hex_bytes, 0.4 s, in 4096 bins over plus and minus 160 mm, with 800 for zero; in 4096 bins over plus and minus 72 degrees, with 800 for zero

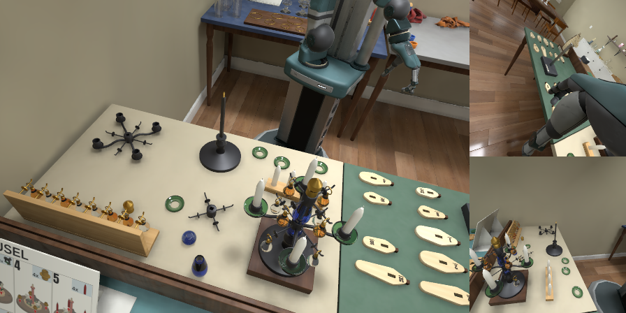R 618 543 897, 1 100 0, 51 0 -86, 92, tips 15 -12 123, 19 105 124, 4 84 123. Base. Camera 785, 6 73 68, 100 -8 0

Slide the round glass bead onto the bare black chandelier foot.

8008008008008008004168008008007EE80080081E71965F800800800
